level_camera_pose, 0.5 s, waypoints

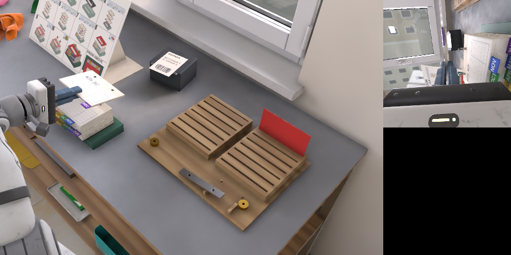R -259 676 798, 69 19 70, -12 98 -15, 4. Camera 826, 4 70 71, 100 -6 0
R435669450569519570488598485004

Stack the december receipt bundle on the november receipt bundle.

R426675448569501573499600500000
